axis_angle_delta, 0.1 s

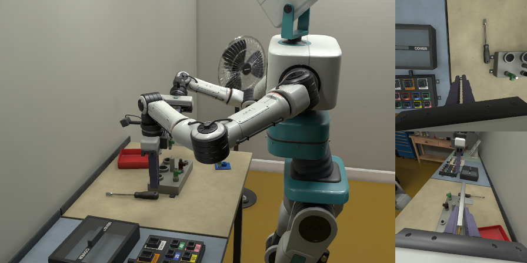R 505 -98 928, 2 82 -57, 100 -3 -1, 17. L 465 244 903, 0 0 -100, 8 -100 0, 7. Base. Camera 91 1486 1588, 17 -91 -37, -98 -19 0

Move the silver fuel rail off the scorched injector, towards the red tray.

right position: 3.2 -2.2 -0.4; rotation: -0.80 -0.15 -0.58 0.9; gripper: 0.0
left position: 0.0 0.0 0.0; gripper: 0.0
